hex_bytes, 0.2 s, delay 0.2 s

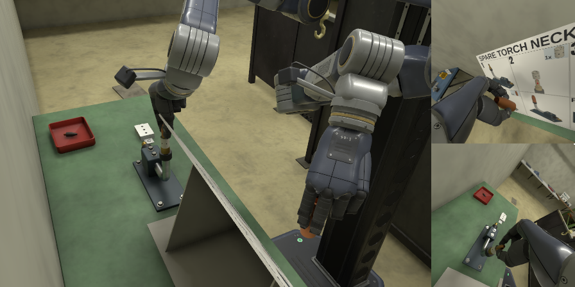R -89 421 643, 0 100 0, -44 0 90, 1, tips 15 35 124, 16 57 125, 7 45 63, -10 43 56, -22 42 51. L 158 400 390, 0 100 0, 40 0 92, 17, tips 16 -29 124, 24 -62 126, 6 -61 126, -10 -43 56, -22 -42 51. Base. Camera 607, 2 58 82, 100 -4 0

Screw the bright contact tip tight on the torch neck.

8058068007F980460FF487F97C58087F8842801800800800800800800800800800800800800800800800FB7800800800800800800800800800800800800800800800800800800
